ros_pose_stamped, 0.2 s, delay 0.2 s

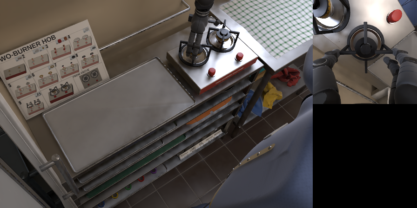R 690 -423 154, 1 1 -100, -49 87 0, 136, tips 0 -82 178, 15 85 178, -15 69 181. Base. Camera 143 457 1229, 34 -40 -85, -71 -70 4
pose: {position: {x: 0.6904, y: -0.4227, z: 0.1536}, orientation: {x: -0.251, y: 0.968, z: 0.002, w: 0.008}}
gripper: {position: 0.1360}
thumb: {thumb_x: 0.0000, thumb_y: -0.0818, thumb_z: 0.1777}
index: {index_x: 0.0152, index_y: 0.0848, index_z: 0.1779}
middle: {middle_x: -0.0152, middle_y: 0.0687, middle_z: 0.1812}
base: {forward: 0.0000, left: 0.0000, turn_left: 0.000}

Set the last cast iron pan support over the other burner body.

pose: {position: {x: 0.6893, y: -0.4230, z: 0.1478}, orientation: {x: -0.251, y: 0.968, z: 0.002, w: 0.008}}
gripper: {position: 0.1210}
thumb: {thumb_x: 0.0000, thumb_y: -0.0698, thumb_z: 0.1797}
index: {index_x: 0.0152, index_y: 0.0645, index_z: 0.1820}
middle: {middle_x: -0.0152, middle_y: 0.0688, middle_z: 0.1811}
